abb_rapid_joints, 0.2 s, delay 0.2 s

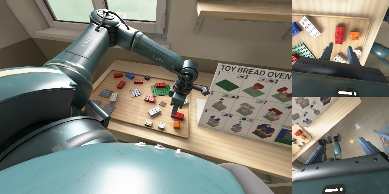R joints -21 137 35 106 -47 83 -143, 396 -264 329, 0 0 -100, 0 -100 0, 110. L joints 102 36 -115 110 -87 70 -6, 417 137 78, 0 0 -100, -97 -23 0, 44. Torso joints 369. Base. Head 40 48. Camera 90 51 495, 52 43 -74, 64 -77 0
T_ROB_R: MoveAbsJ [-20.6,137.1,35.2,106.2,-46.7,83.5,-143.1], vmax, fine, tool0;
T_ROB_R: g_MoveTo 110.0;
T_ROB_L: MoveAbsJ [101.7,36.3,-115.1,109.9,-86.8,69.7,-5.6], vmax, fine, tool0;
T_ROB_L: g_MoveTo 44.5;
Set_torso [368.9];
Set_base [0.0,0.0,0.0];
Set_head [39.9,47.7];

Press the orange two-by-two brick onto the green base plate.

T_ROB_R: MoveAbsJ [-20.6,137.1,35.2,106.3,-46.8,83.3,-143.1], vmax, fine, tool0;
T_ROB_L: MoveAbsJ [100.5,29.5,-115.6,114.0,-89.2,67.3,20.9], vmax, fine, tool0;
